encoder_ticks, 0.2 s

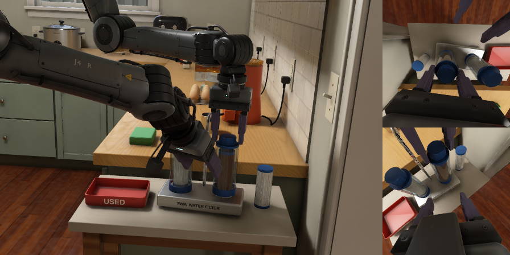R joints 14 38 -47 93 -36 -19 32, 442 -102 146, 33 57 -75, 86 -50 0, 66. L joints 21 -10 -22 70 -23 -94 127, 500 0 184, 0 0 -100, -99 17 0, 53. Torso joints 718. Base. Camera 453 -989 497, -4 96 -28, 100 6 4
2207,2480,1519,3107,1641,1828,2407,66,2289,1929,1797,2844,1792,983,3495,53,718,0,0,2048

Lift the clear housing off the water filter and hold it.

2207,2479,1519,3107,1641,1828,2407,66,2304,1926,1824,2821,1661,987,3296,53,718,0,0,2048
